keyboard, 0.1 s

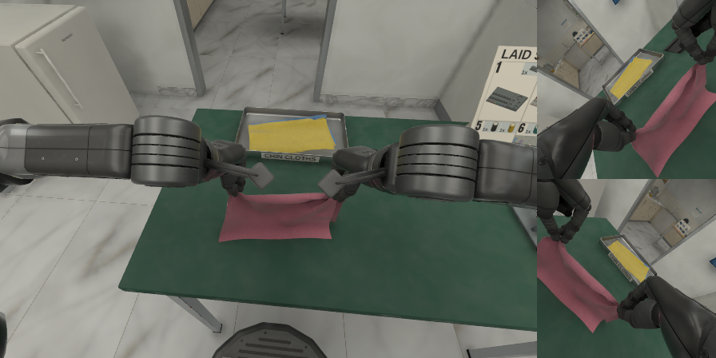R 135 387 270, 1 100 0, -22 0 98, 0, tips 16 42 125, 23 47 124, 6 50 127, -10 43 56, -22 42 51. L -68 389 288, 0 100 1, -28 1 -96, 0, tips 17 -39 125, 24 -51 126, 6 -45 124, -10 -43 56, -22 -42 51. Base. Head 6 49. Camera 515, 0 78 62, 100 0 0

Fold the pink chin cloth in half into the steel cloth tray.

R> f5 w4 L> d1 f4 w4
